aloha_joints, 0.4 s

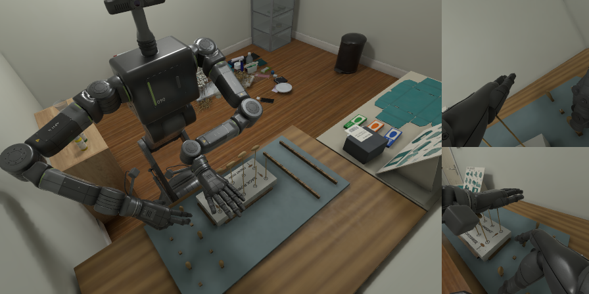R joints 74 74 -90 109 -70 32 -171, 428 -226 101, -19 54 -82, 94 34 1, 96, tips 16 -12 123, 24 104 125, 6 106 126, -10 40 66, -22 39 60. L joints 63 2 -82 90 -7 -86 86, 541 -111 121, 52 -6 -85, -85 -3 -52, 29, tips 56 -104 74, 27 -143 97, 4 -153 102, -18 -145 97, -40 -123 85. Torso joints 303. Base. Camera 929 -308 878, -59 35 -72, 60 80 -10
[1.105, 0.030, -1.435, 1.578, -0.115, -1.503, 1.496, 0.31, 0.056, -0.104, 0.074, 0.027, -0.143, 0.097, 0.004, -0.153, 0.102, -0.018, -0.145, 0.097, -0.040, -0.123, 0.085, 1.293, 1.291, -1.565, 1.897, -1.219, 0.562, -2.991, 1.00, 0.016, -0.012, 0.123, 0.024, 0.104, 0.125, 0.006, 0.106, 0.126, -0.010, 0.040, 0.066, -0.022, 0.039, 0.060, 0.303, 0.000, 0.000, 0.000]

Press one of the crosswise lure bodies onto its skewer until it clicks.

[1.123, 0.031, -1.450, 1.592, -0.120, -1.517, 1.510, 0.30, 0.056, -0.104, 0.075, 0.027, -0.143, 0.097, 0.004, -0.153, 0.102, -0.018, -0.145, 0.098, -0.040, -0.123, 0.086, 1.297, 1.292, -1.564, 1.901, -1.224, 0.563, -2.984, 1.00, 0.015, -0.012, 0.123, 0.024, 0.106, 0.125, 0.006, 0.106, 0.126, -0.010, 0.040, 0.066, -0.021, 0.039, 0.059, 0.303, 0.000, 0.000, 0.000]
